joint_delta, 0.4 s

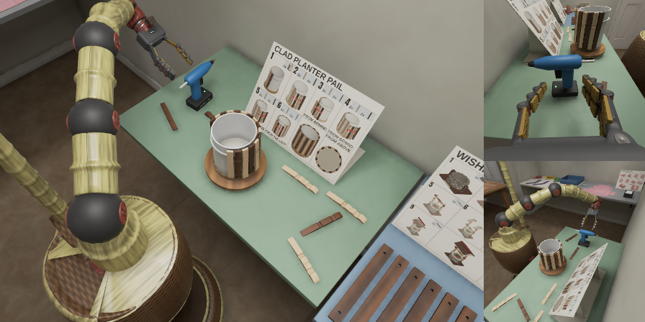R joints -49 63 0 53 -41 108 -42, 582 379 132, 8 -87 -49, -100 -9 0, 80. Torso joints 128. Base. Camera 23 -472 1001, 40 38 -83, 69 -72 0

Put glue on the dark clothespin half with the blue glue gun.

R515457532569492440522500 B500500500
